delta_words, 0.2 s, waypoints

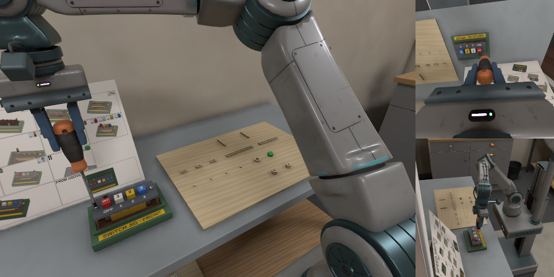R -254 186 338, -2 100 2, -88 -1 -48, 31. Camera 1270, -2 49 87, 100 4 0

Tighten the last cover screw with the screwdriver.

R left 1 down 5 cw 16 close 10
